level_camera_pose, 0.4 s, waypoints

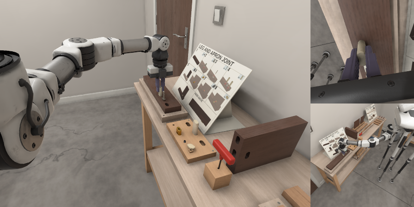R 18 416 830, 0 100 -1, 95 0 30, 13. Base. Camera 507, -1 52 86, 100 2 0
R504604457500600499595500530013 B500500500

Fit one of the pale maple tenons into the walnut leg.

R504605457500600500595500530000
